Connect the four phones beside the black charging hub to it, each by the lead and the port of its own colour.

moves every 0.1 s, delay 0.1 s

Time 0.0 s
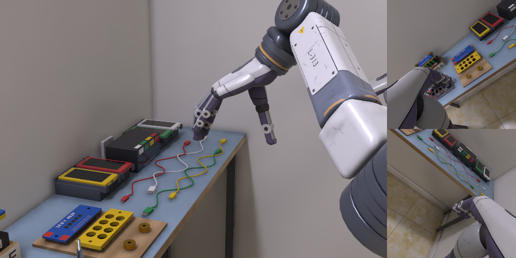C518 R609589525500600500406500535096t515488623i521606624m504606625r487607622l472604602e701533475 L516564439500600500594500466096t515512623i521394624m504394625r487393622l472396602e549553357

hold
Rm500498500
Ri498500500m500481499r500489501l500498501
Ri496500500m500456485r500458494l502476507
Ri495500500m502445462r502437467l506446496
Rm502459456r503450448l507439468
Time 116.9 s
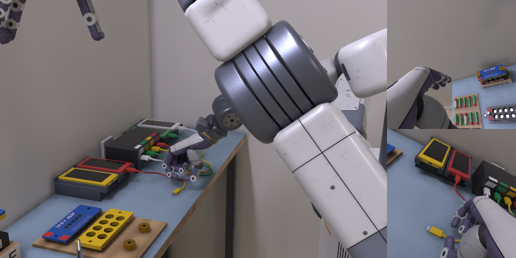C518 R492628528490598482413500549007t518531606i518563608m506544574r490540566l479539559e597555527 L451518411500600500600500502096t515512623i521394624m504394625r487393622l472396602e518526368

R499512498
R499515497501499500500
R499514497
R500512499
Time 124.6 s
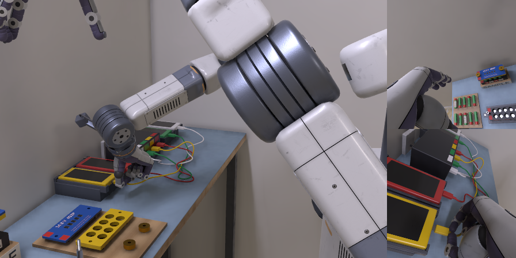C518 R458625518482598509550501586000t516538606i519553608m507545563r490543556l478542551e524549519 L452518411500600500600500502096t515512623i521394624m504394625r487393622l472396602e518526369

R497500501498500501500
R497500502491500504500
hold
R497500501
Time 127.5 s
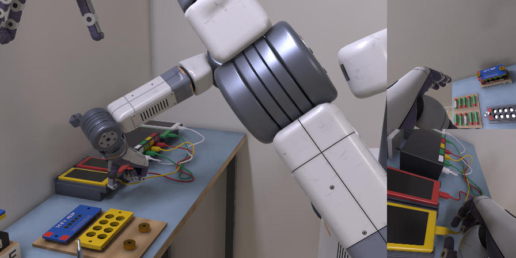C518 R456625518484598513563500578009t518530606i518563607m507544573r490541563l479540557e520549515 L451518411500600500600500502096t515512623i521394624m504394625r487393622l472396602e518526369

R504488500t500498500i500501500
R513481505500496500500r500499501
R524477511500491501500
R533479517500487502500r500499501
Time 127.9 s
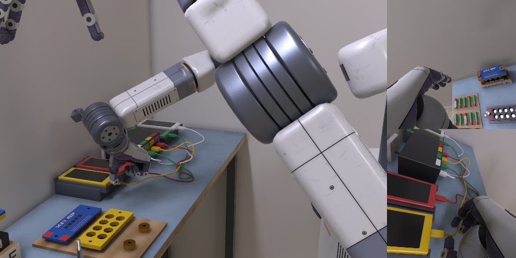C518 R458621518484598513562500578009t518530606i518564607m507543575r490541565l478539559e523547517 L451518411500600500600500502096t515512623i521394624m504394625r487393622l472396602e518526369

R536484520501484502500
R537489522501483502500e558510530
R536491522501483502500e560518528
R533491520501484502500e556525525
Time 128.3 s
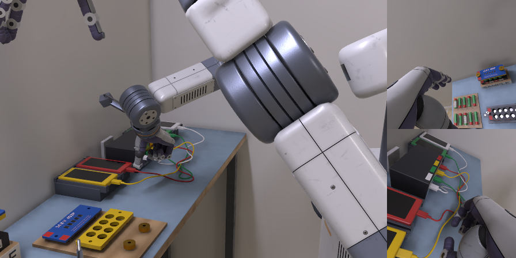C518 R472614525479597510545501589010t518529606i518564607m507543575r490540566l479540559e544549528 L451518411500600500600500502096t515512623i521394624m504394625r487393622l472396602e518526369

R530492518501485502500e552521517
R528491518501486501500e553504505
R530491518501486501500e559488493
R533490520501485502500e565485486
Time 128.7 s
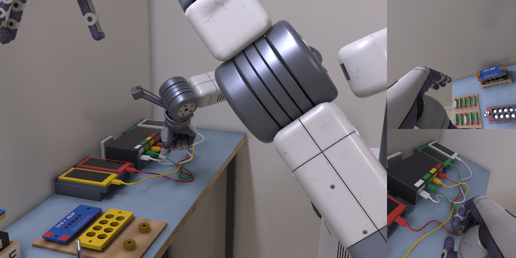C518 R484611532474597506524501597010t518529606i518564607m507543575r490540566l479540559e567556535 L451518412500600500600500502096t515512623i521394624m504394625r487393622l472396602e518526369

R536489522501484502500e569494484
R533491520500485502500e563503485
R521495513
R508499505500497500500
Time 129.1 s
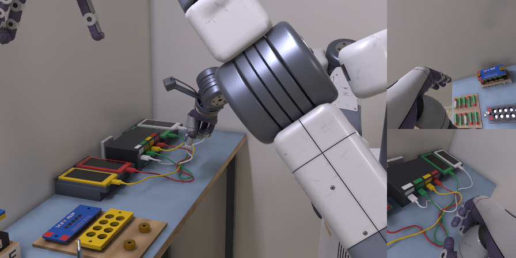C518 R497607539471596501503500600010t518529606i518564607m507543575r490540566l479540559e592553528 L451518411500600500600500502096t515512623i521394624m504394625r487393622l472396602e518526369

hold
hold
hold
R500499500
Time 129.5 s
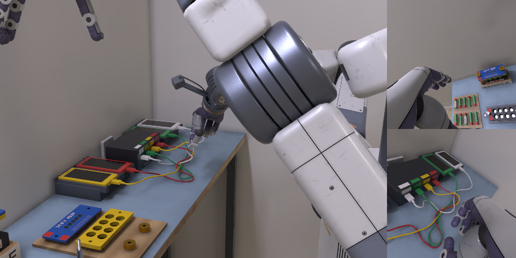C518 R499607541471596500500500600010t518529606i518564607m507543575r490540566l479540559e596553527 L451518411500600500600500502096t515512623i521394624m504394625r487393622l472396602e518526368

hold
hold
hold
hold
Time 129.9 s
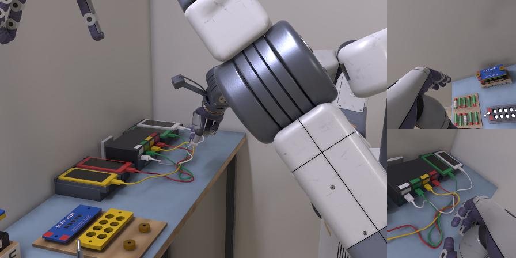C518 R499606541471596500500500600010t518529606i518564607m507543575r490540566l479540559e595553527 L451518411500600500600500502096t515512623i521394624m504394625r487393622l472396602e518526368

hold
hold
hold
hold
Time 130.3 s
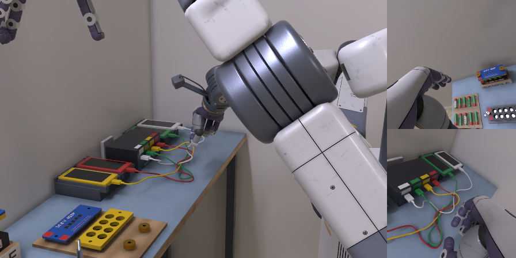C518 R499606541471596500501500600010t518529606i518564607m507543575r490540566l479540559e595553527 L451518411500600500600500502096t515512623i521394624m504394625r487393622l472396602e518526368

hold
hold
hold
hold
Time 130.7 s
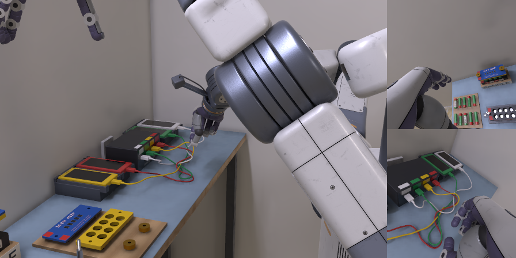C518 R499606541471596500501500600010t518529606i518564607m507543575r490540566l479540559e595553527 L451518411500600500600500502096t515512623i521394624m504394625r487393622l472396602e518526368

done
